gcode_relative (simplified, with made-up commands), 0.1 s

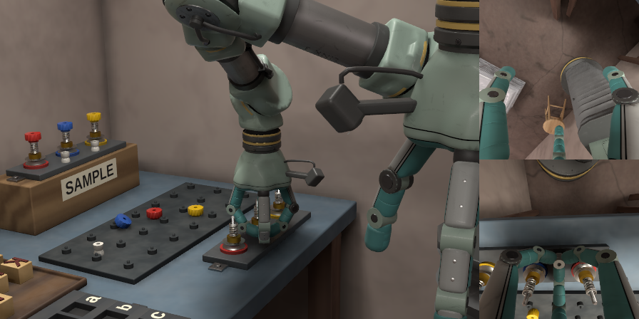R 163 -507 21, 0 0 -100, 100 -10 0, 10, tips 0 -13 132, 11 6 132, -12 7 132. L 444 86 258, 0 0 -100, 0 -100 0, 142, tips 0 82 147, 71 -41 147, -71 -41 147. Base. Camera 826 362 468, -56 -78 -28, -81 59 -2

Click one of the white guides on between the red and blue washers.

T1 G91 G1 X-0.5 Y-0.1 Z-3.1 A0.0 B0.0 C0.0 S0.0
